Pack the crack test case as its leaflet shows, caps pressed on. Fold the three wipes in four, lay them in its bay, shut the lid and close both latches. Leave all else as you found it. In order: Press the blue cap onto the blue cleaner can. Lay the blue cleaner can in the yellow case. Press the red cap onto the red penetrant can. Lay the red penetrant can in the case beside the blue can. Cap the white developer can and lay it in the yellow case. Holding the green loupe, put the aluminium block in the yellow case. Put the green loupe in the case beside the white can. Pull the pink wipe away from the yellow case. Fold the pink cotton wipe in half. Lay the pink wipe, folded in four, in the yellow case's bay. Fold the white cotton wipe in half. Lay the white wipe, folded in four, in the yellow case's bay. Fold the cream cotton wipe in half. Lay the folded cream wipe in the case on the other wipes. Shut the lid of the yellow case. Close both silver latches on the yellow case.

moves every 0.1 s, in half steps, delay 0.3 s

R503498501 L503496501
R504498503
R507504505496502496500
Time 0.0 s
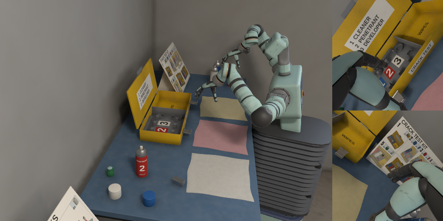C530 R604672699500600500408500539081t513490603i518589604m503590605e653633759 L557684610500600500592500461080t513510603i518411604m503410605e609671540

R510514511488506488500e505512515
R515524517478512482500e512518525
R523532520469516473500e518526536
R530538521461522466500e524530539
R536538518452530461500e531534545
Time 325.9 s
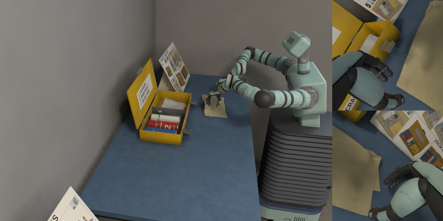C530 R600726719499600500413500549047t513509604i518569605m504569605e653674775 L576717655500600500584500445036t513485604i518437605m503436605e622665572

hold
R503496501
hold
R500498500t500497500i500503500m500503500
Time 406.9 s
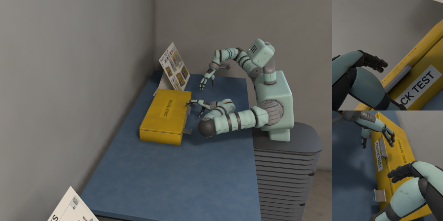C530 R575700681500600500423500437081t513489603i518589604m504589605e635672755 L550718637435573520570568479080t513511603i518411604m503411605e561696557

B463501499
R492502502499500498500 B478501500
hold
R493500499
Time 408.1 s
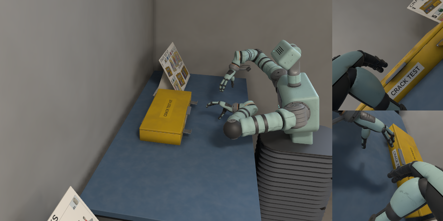C530 R598701677500600500422500437081t513489603i518589604m504589605e657672751 L573718632435573520570568478080t513511603i518411604m503411605e583695553

hold
hold
hold
hold
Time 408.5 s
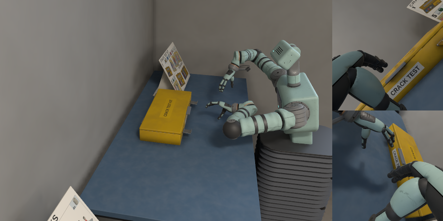C530 R597701677500600500422500437081t513489603i518589604m504589605e657672751 L572718632435573520570568478080t513511603i518411604m503411605e583695553

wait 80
R499498498500502500500 L500496496
R496498497500506500500 L498496492
R492498497501512502500 L496496487
R487500497501518502500 L493496481
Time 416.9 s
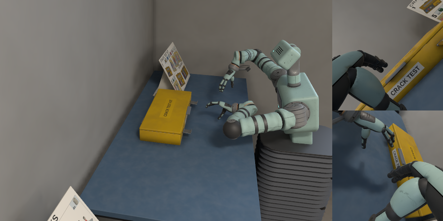C530 R597701677500600500422500437081t513489603i518589604m504589605e657672750 L572718632435573520570568478080t513511603i518411604m503411605e583695552

R483500497499524503500 L489496474501500502500
R478500495499530503500 L485494470
R478502495499532503500 L484494468e507472465
R478502495499532503500 L484494468501498502500e506470468
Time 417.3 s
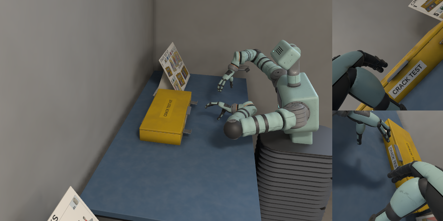C530 R595701677499600500416499446081t513489603i518589604m504589605e654672750 L570718629435573520570568478080t513511603i518411604m503411605e583692547

R477502498499532503500 L484494468
R477502498500532504500 L484494468
R476502496500530504500 L485494470
R478502495500530504500 L485494470501498502500
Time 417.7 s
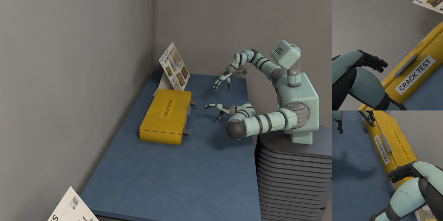C530 R589702676498600499405498468081t513489603i518589604m504589605e648672747 L566717623433572520569570479080t513511603i518411604m503411605e585687539

R479504497501532506500 L483494470
R479504497502532508500 L484496472e513476471
R477504498502530508500 L485496474499500503500
R478506500502528508500 L483494475
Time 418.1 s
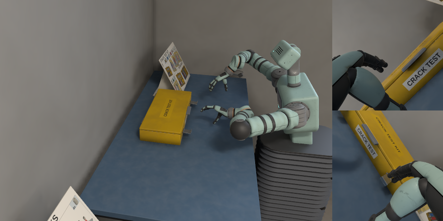C530 R583704676495600499400495492081t513489603i518589604m504589605e641672744 L562716616433571520568570480080t513511603i518411604m503411605e588683532

R479506499503526510500 L483494475
R479506499502524513500 L484494477501498502500
R479506499501520515500 L483496479
R478508500503514519500 L483496479
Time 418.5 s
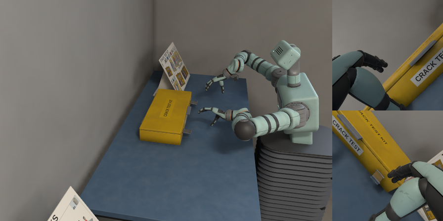C530 R578706676489599502402489514081t513489603i518589604m504589605e635671740 L558716610432571520568571480080t513511603i518411604m503411605e591679526

R478510500506508521500 L483496479501498502500
R479510499508504525500 L482496482e509488487
R479510502508500530500 L482496482e510486488
R479512502508496530500 L483494484e510490488
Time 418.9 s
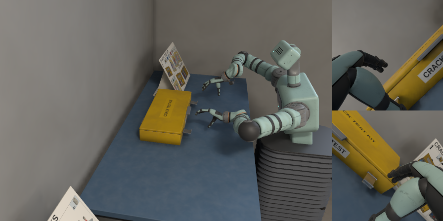C530 R572708676478597506407477527081t513489603i518589604m504589605e630674737 L554715605431570520567572481080t513511603i518411604m503411605e594677521

R480514501508494530500 L483496484501498502500e507496492
R480514501507494532500 L483496484e506496495
R479514504507494532500 L482498482
R479514504508492530500 L485496483499498503500
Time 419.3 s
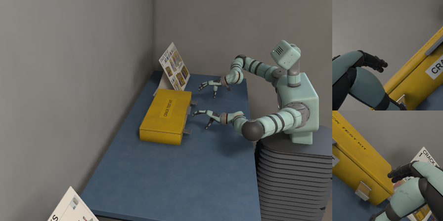C530 R566710677458590512413456524081t513489603i518589604m504589605e630681737 L549715602430569519567572482080t513511603i518411604m503411605e596675519

R485514501506494526500 L488496486
R489510501504496522500 L490496489
R492506502503496514500 L492496493
R495502503502498508500 L496496496
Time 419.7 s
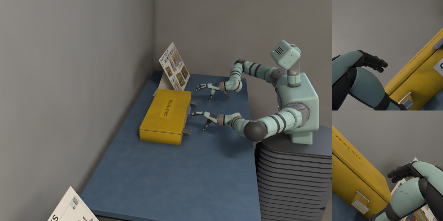C530 R560714677438577514424437517081t513489603i518589604m504589605e631689738 L545715598429568518566573483080t513511603i518411604m503411605e598674516

hold
R502498499
hold
hold
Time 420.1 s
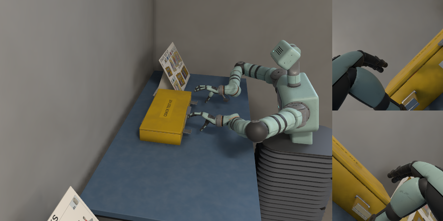C530 R558715678431571514430430514081t513489603i518589604m504589605e631691738 L543715597429568518566573483080t513511603i518411604m503411605e599674516

hold
hold
hold
L504496503
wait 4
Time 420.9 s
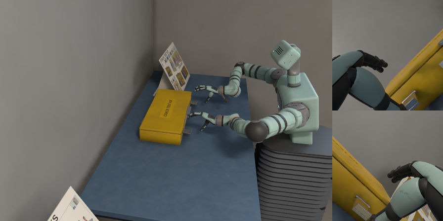C530 R558715678431571514430430514081t513489603i518589604m504589605e631691738 L543715597429568518566573483080t513511603i518411604m503411605e598674516

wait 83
R500500500501498502500 L500500500501500502500
R496502502500498504500 L497504499
R493506504502500508500 L490508498503500505500
R488512504503500510500 L485512496502498508500
R481518503503498514500 L480518496502498508500
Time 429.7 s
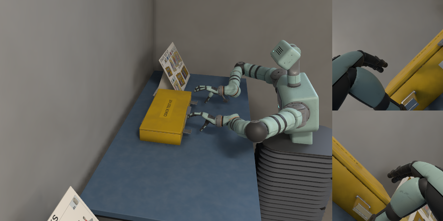C530 R557716678430570514431429514081t513489603i518589604m504589605e632691738 L543716597429568519565574483080t513511603i518411604m503411605e598674516

R478522504503498514500 L476522496503500510500
R480520505503498510500 L477520498503500510500e488518512
R482514504502498508500e492504493 L478516500
R482512504 L481512503502500504500
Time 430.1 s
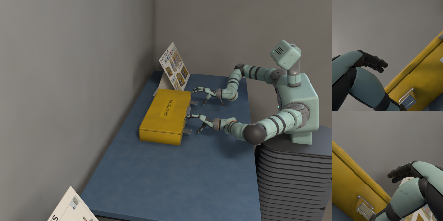C530 R553720679424563515438422512081t513489603i518589604m504589605e631695737 L538720596424563519561578485080t513511603i518411604m503411605e597679517

R484508504 L484510504
R486506503 L486508503
R486504503 L486504503
R490502503 L487502502
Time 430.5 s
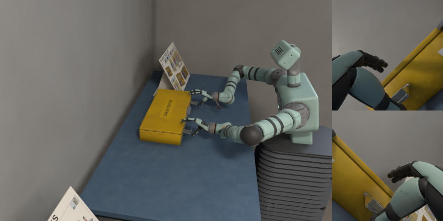C530 R548723680421560515441420510081t513489603i518589604m504589605e630696736 L533724597422560520558580486080t513511603i518411604m503411605e595681520

R494500501 L492500502
R496498500 L496498502
R498498501
hold
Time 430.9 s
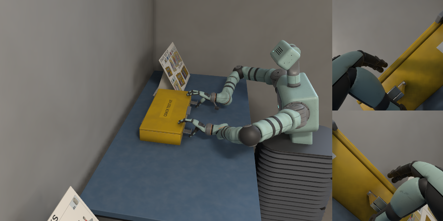C530 R545725680421560514441420510081t513489603i518589604m504589605e629697735 L530725597422560520558580486080t513511603i518411604m503411605e594682521

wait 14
R502494499
L502494499
R503492501 L502492499
R503490501 L502490499
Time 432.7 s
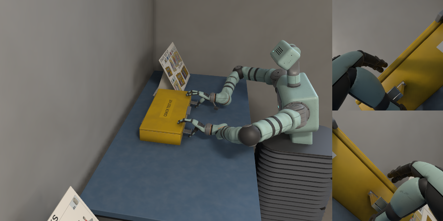C530 R545725680421560514441420510081t513489603i518589604m504589605e629697735 L530725597422560520558580486080t513511603i518411604m503411605e594682521

R502488499 L501488502
R502486499 L501486502
R502484499t500501500 L502484499t499499501
R502486499 L502484499
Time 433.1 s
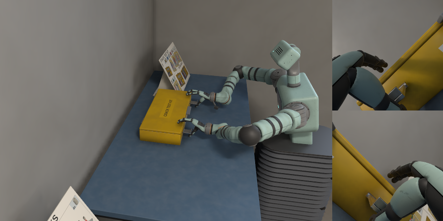C530 R545723680421560514441420511081t513489603i518589604m504589605e629696735 L529724597422560520558580486080t513512603i518411604m503411605e594682521

R503486501 L503486501497502499500t499498501
R503486501t500501501e497490499 L501486502t500497501
R500484500e496488497 L500484500500500500500
R500484500e496492497 L502486499t500497501
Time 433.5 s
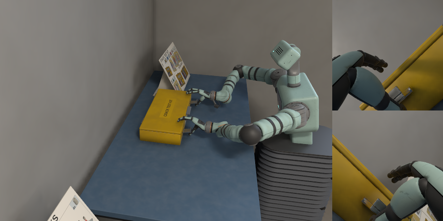C530 R545721680421560514441420510081t513489603i518589604m504589605e629695735 L530721597423560520558580485080t512512603i518411604m503411605e595680520

R501486502e497494499 L500486500
R500488500t501502501e497496499 L498486501t500499500
R500486500e496494497 L498486501
R500484500 L500486500
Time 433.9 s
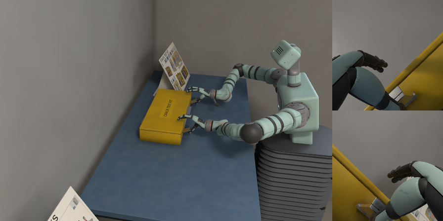C530 R545718680421560515441420510081t513489603i518589604m504589605e629693735 L529719597423560520558580485080t513510604i518411604m503411605e595678520

R500484500t500501500 L500486500
R498486501 L500484500e498488505
R498488501 L498486501t501500500
R498486501 L498486501
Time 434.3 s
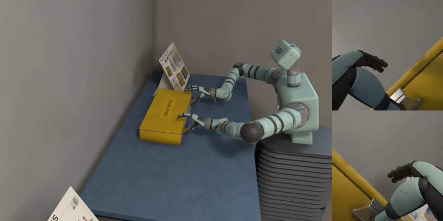C530 R544716681421560514441420511081t513490604i518589604m504589605e629691736 L529716597423560520558580485080t513509603i518411604m503411605e595677520

R498488501 L498488501t501500499
R496488500t499500500 L496486502
R496486500 L496486502
R496486502t499500499 L496486500t500498501
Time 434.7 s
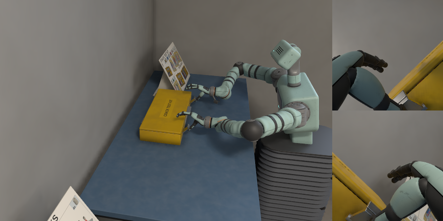C530 R543714681421560514441420510081t513490603i518589604m504589605e629690736 L528714598423560520558580485080t513510603i518411604m503411605e595675520

R496488502t500501500 L496488500t500496501
R496488502t500502500 L496488502t500494502
R496488500t500504501 L496488502t499494502
R496490500t500505501 L495490503t499494502
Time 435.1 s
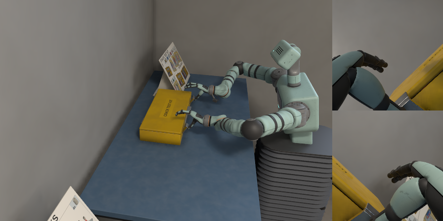C530 R542712681421560515441420511081t512489602i518589604m504589605e628689735 L526712598423560520558580485080t514510603i518411604m503411605e595674520

R496492500t501505501 L494492501
R495492503t501504501 L496492500t500501500
R495492503t501501501 L496492500t500506499
R496492500t500497500 L495494503t500506499
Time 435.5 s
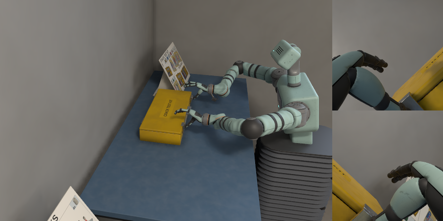C530 R540710681421560515441420510081t513493603i518589604m504589605e628688735 L525710598423560520558580485080t513504605i518411604m503411605e595673521

R496494500t500495500 L495494503t499505499
R496496502 L496496500
R496496502t500497499 L497496499
L498496501
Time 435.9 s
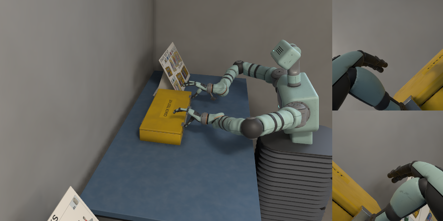C530 R539709682422560514441420511081t513491604i518589604m504589605e627687735 L523710599423560520558580485080t513511603i518411604m503411605e595673521

R500496500
R500498500t499501500 Lt500498500
R500498500 L500498500
Rt500502501 Lt500497501
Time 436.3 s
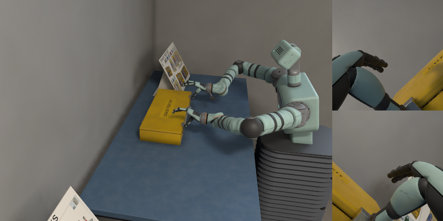C530 R538709682421560514441420511081t513488602i518589604m504589605e627687735 L523709599423561520559580485080t513513602i518411604m503411605e594673521

Lt499496501
Rt500503501 Lt499495501
Lt499494501
Lt500494502
Rt500503501 Lt500493502
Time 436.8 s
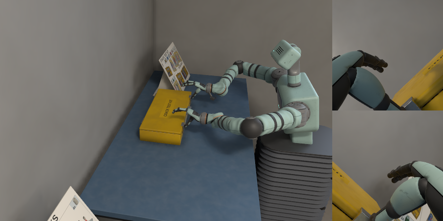C530 R538709682422560514441420511081t513488603i518589604m504589605e627687735 L522710599423561520559580485080t513513602i518411604m503411605e594673521

Rt500504501 Lt500491503
Lt500491502
Lt500490502
Lt500490502
Rt500504502 Lt500491502
Lt499493501
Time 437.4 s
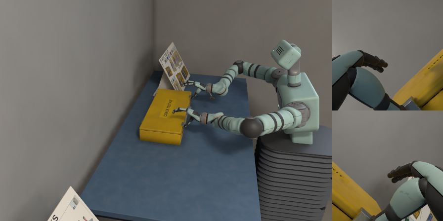C530 R538709682422560514441420511081t513489603i518589604m504589605e627687735 L523710598423561520559579485080t513510603i518411604m503411605e594673521

Lt499494501
Rt501505501 Lt499496500
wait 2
Lt499495501
Rt501505501 L498494501
hold
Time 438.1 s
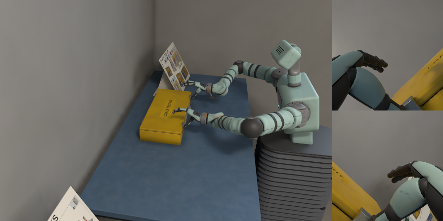C530 R538709682422560514440420511081t513490603i518589604m504589605e627687735 L523710598423561520559579485080t513511602i518411604m503411605e594673521

Rt501505501
Rt500506501
hold
hold
R498496501499502503500t500504500
Rt500503500
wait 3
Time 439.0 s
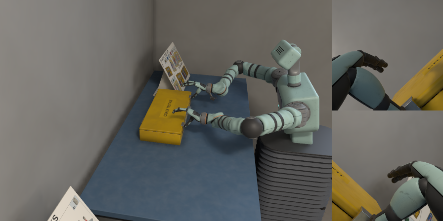C530 R538709682422560515441420511081t513491603i518589604m504589605e627688734 L523710599423561520559579485080t513511602i518411604m503411605e594673521

Lt499494501
hold
hold
hold
Rt501504501
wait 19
R502496499 L502494499
R506494499 L504494500
R511494499e502494504 L511494499
R517492498500498500500t501503500 L517492498500500500500t499495501
R526490494499498498500t500501501 L524490495499500498500e504490496
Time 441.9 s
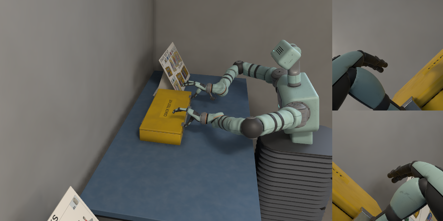C530 R539709682421560515441420511081t513491603i518589604m504589605e627688735 L523709598423561520559579485080t512510603i518411604m503411605e595673521

R533488495500500496500t500497500 L533486495498500496500t500502501e509482491
R538484495499500494500t499496500 L538484495499502494500t501504500
R540478496498498492500 L539478494498502492500t501505500
R542476495498496487500 L541476493496502488500
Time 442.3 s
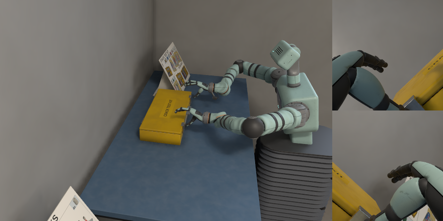C530 R543708681422561514439421511081t513493604i518589604m504589605e629686736 L528708597424562519560578484080t512506604i518411604m503411605e596671519

R542470495497496486500 L543470492496502484500
R545468496497496481500e518460513 L545468491496502482500
R547466495497496481500e520454513 L546466493494502483500
R540470496498496483500 L539470494495502485500
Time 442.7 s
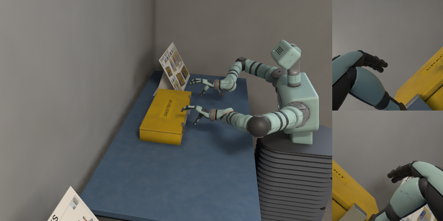C530 R552703680428568511433427511081t513490603i518589604m504589605e633682739 L537704596430569519566572482080t513511603i518411604m503411605e601666515

R532476497498496487500 L531474496496502488500
R521484498497498490500 L521482496498500492500
R513488498499498494500 L513488498499500494500
hold
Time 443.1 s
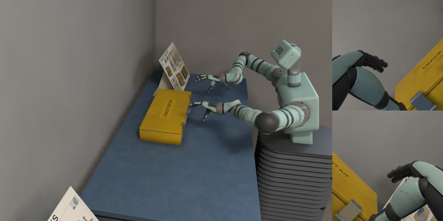C530 R561698679436577508424436509081t513490603i518589604m504589605e637673742 L545698594438577518574564478080t513510603i518411604m503411605e607659511

hold
hold
hold
hold
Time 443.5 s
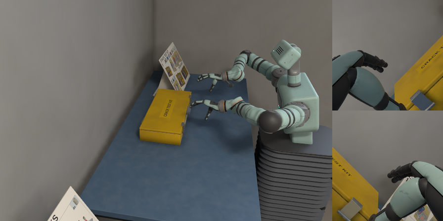C530 R562697678438578507422438509081t513490603i518589604m504589605e638672742 L547697594441579518575562478080t513510603i518411604m503411605e608658511

hold
hold
hold
hold
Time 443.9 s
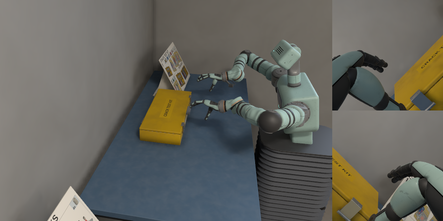C530 R562697678438578507422438509081t513490603i518589604m504589605e638672742 L547697594441579517575562478080t513510603i518411604m503411605e608658510

hold
hold
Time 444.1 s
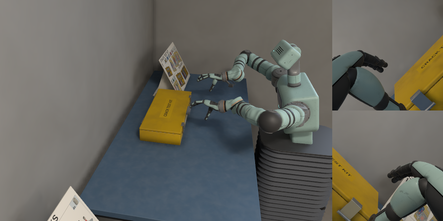C530 R562697678438578507422438509081t513490603i518589604m504589605e638672742 L547697594441579517575562478080t513510603i518411604m503411605e608658510

hold
hold
hold
hold
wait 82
done
